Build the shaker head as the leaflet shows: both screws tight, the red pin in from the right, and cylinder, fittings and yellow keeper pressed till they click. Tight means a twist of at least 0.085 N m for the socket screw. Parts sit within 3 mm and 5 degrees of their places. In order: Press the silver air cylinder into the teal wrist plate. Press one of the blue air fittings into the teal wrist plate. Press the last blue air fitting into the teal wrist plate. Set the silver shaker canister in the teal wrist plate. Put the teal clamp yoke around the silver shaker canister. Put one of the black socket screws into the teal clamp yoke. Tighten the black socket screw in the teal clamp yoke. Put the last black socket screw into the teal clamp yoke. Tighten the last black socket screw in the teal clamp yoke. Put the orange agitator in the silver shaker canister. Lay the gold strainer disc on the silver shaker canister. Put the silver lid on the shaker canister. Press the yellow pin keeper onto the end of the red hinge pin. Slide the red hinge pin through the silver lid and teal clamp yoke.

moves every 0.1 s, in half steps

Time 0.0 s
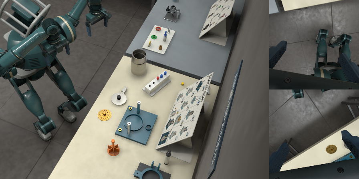C552 R410781513500600499571501571110e350760481 L455785575500600500430500429110e442758644

hold
R500498500 L500498500
R500490500e500490500 L500490500e500490500
R500478500e500478500 L500478500e500478500
R500468500e500468500 L500468500e500468500
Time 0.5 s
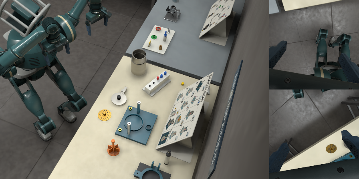C552 R410778513500600499571501571110e351758481 L455782575500600500430500429110e442756644

R500462500e500462500 L500462500e500462500
R500452500e500456502 L500454500e498456498
R500448500e502454504 L500448500e498454498
R500454500e502456502 L500452500e498456498
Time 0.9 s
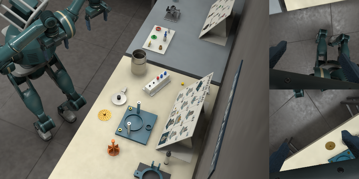C552 R410768513500600499571501571110e351749482 L455772575500600500430500429110e442747644

R500460500e500458500 L500458500e500458500
R500460500e500458500 L500460500e500460500
R500458500e500458500 L500458500e500460500
R500460500e500460500 L500460500e500460500
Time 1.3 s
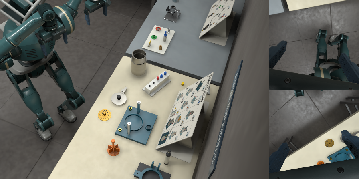C552 R410759513500600499571501571110e351740482 L455763575500600500430500429110e442738644

R500458500e500460500 L500460500e500460500
R500460500e500460500 L500462500e500460500
R500462500e500460498 L500462500e500460502
R500460500e500460498 L500460500e500458500
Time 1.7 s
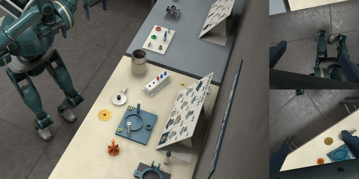C552 R410751513500600499571501571110e351731482 L455755575500600500430500429110e442729644

R500458500e500458500 L500458500e500458500
R500458500e500458500 L500456500e500458500
R500458500e500458500 L500458500e500458500
R500460500e500458500 L500460500e500458500
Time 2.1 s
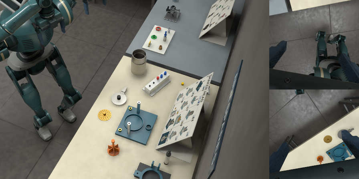C552 R410741513500600499571501571110e351722482 L455745575500600500430500429110e442720644

R500458500e500458500 L500458500e500458500
R500458500e500458500 L500458500e500458500
R500458500e500458500 L500458500e500458500
R500460500e500458500 L500460500e500458500
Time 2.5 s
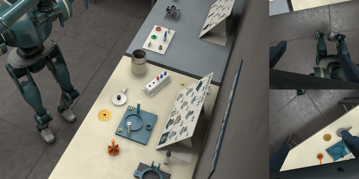C552 R410732513500600499571501571110e351713482 L455736575500600500430500429110e442711644

R500460500e500460498 L500460500e502460502
R500466500e498462496 L500466500e504462502
R500476500e499468494 L500476500e504468504
R500488500e498482496 L500488500e502482502
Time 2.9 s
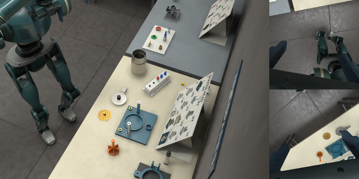C552 R410725513500600499571501571110e351705481 L455729575500600500430500429110e442703644

hold
hold
hold
hold
hold
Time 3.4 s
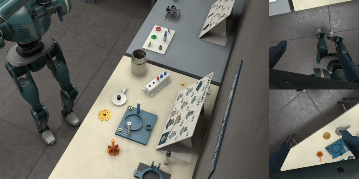C552 R410725513500600499571501571110e350704481 L455729575500600500430500429110e442702644

hold
L504502502496494502500
L511508509490484503500e497514524
L519516514481476506500e495526542
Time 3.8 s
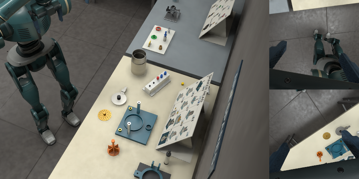C552 R410725513500600499571501571110e350704481 L456730576499600495436495423110e442704646

L524524517473468509500e498542554
L526530515466460512500e501556561
L525536507464458518500e505568561
L521540496463458524500e510576553
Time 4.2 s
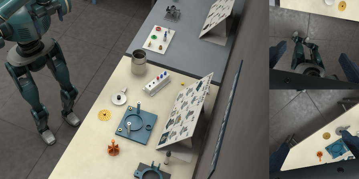C552 R410725513500600499571501571110e350704481 L461736579494596472458472413110e442715659

L514542485463462528500e513582546
L505538474465468528500e516580534
L498532468469476529500e520574520
L492524465475482527500e521564510
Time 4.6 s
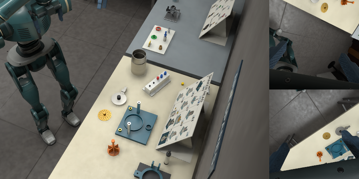C552 R410725513500600499571501571110e350704481 L462745573484581444491442419110e446732667

L490518467481486522500e520552502
L489512475486492517500e514538500
L492506485493496509500
hold
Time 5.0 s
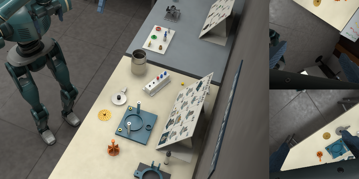C552 R410725513500600499571501571110e350704481 L461747569479574436502435424110e449741667

L500500500500500500500
hold
hold
hold
L502502500
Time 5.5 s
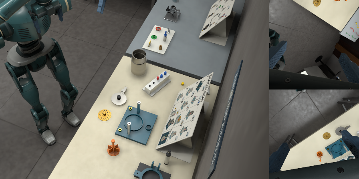C552 R410725513500600499571501571110e350704481 L461747569479574436502435424110e449741667

L506508501502496502500
L510514503503492506500e506518501
L514522504505490509500e510524497
L516530504507488511500e513530495
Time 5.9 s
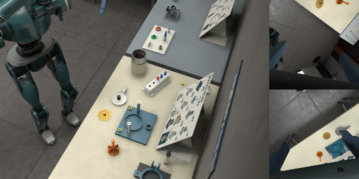C552 R410725513500600499571501571110e350704481 L463751569479575437510437423110e450744667

L518536502509484513500e515534494
L518542498510482515500e519536488
L517548492514482516500e524534483
L515552488517482514500e529532475
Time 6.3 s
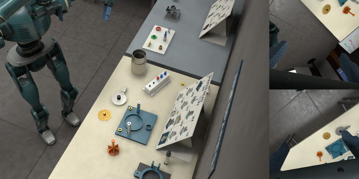C552 R410725513500600499571501571110e350704481 L467760568478578441527446420110e454751664

L512552483519482512500e529530471
L510550481521484510500e534530464
Re498496498 L507550477523484507500e533520461
Re498500502 L507546475524484503500e531508459
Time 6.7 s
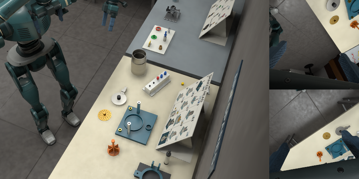C552 R410725513500600499571501571110e350703481 L469771564479584451540461417110e460757657

L505542472526482499500e533504455
Re500496502 L505536474525484497500e529498457
Re500498502 L504532478523486495500e522492462
Re500500504 L508524483521486492500e520488466
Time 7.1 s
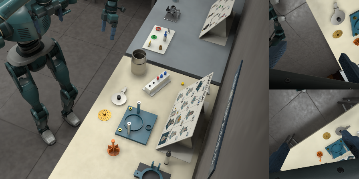C552 R410725513500600499571501571110e350703481 L470779559487593465549475417110e467756648

L508518487517486492500e516488468
L507514489513490491500e511486475
L507510493511492491500e508486483
L505506494509494493500
